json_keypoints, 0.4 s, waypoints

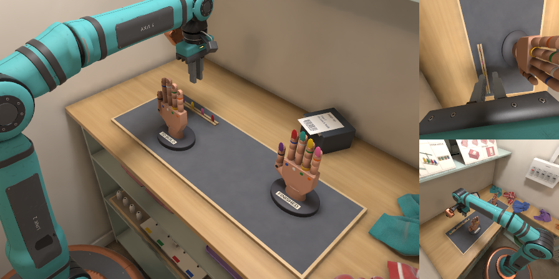R 606 240 1027, -1 0 -100, -93 -37 1, 16. Camera 224 -632 1604, 33 68 -66, 90 -44 0
{"arm": {"points": [607.1, 240.2, 1146.6, 623.0, 246.2, 1026.5, 589.5, 233.0, 1026.7]}}

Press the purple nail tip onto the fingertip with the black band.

{"arm": {"points": [605.3, 336.0, 1051.1, 622.7, 341.3, 931.1, 588.3, 330.5, 931.0]}}
